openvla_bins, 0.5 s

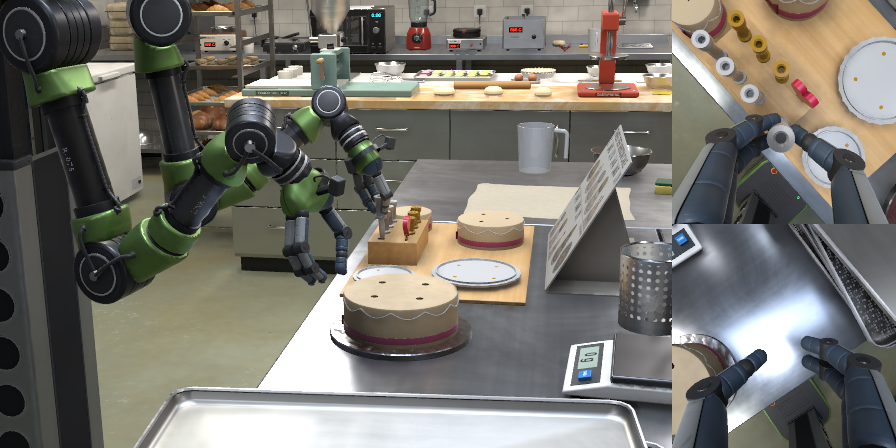R -13 67 1517, 27 96 2, -67 20 -71, 37, tips 0 -27 145, 12 27 146, -12 27 146. L 93 -38 2162, 31 84 45, 51 25 -82, 8, tips 0 13 145, 12 -12 146, -12 -13 146. Base. Camera 656, -2 -97 -26

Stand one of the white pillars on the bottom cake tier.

128 128 128 128 128 128 74 128 128 128 128 128 128 128 128 128 121 139 33 129 143 135 0 128 128 128 128 128 128 128 128 128 128 128 128
